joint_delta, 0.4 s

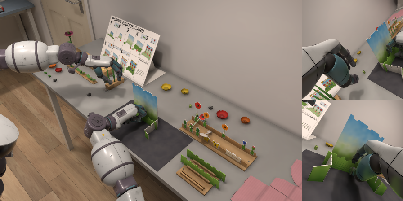R joints 86 1 -73 103 -22 -93 74, 728 274 26, 60 8 -80, 80 -3 60, 0, tips 24 61 148, 29 93 155, 8 54 93. L joints 68 95 -34 113 95 -28 -2, 708 484 148, 36 -14 -92, -86 33 -38, 26, tips 22 -34 153, 30 -81 155, 5 -81 154. Torso joints 290. Base. Camera 322 -577 922, 37 67 -64, 85 -52 -4

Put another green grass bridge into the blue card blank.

R507500499507506490499500t500499501i500501500m500500500 L500500500500500500500499t500500500m500500500 B500500500
